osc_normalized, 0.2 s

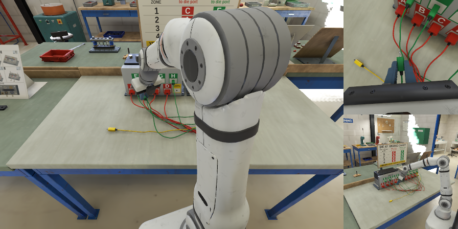R 589 71 133, 40 14 -90, 31 -95 -1, 15. Base. Camera 3 125 550, 70 -22 -68, -30 -95 0

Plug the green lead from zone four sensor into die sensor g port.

[0.122, -0.140, 0.047, 0.003, 0.002, -0.222, 1.00, 0.000, 0.000, 0.000]
